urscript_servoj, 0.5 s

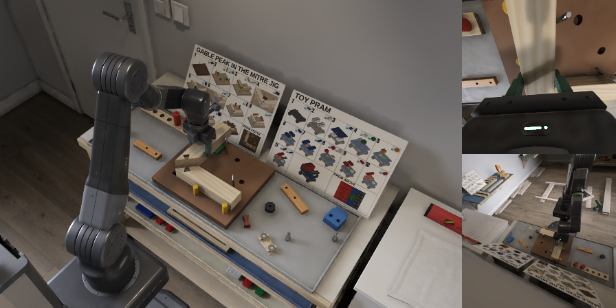R joints -15 42 87 0 51 15, 558 63 116, 0 0 -100, -1 -100 0, 58. Torso joints 470. Base. Camera -173 -611 1226, 53 39 -75, 59 -80 0
servoj([-0.2545, 0.7259, 1.5239, 0.0017, 0.8904, 0.2608])
rq_move(121)
set_torso([0.470])
set_base([0.000, 0.000, 0.0000])

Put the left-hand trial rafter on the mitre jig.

servoj([-0.2540, 0.7862, 1.5511, 0.0041, 0.7941, 0.2581])
rq_move(144)
set_base([0.000, 0.000, 0.0001])
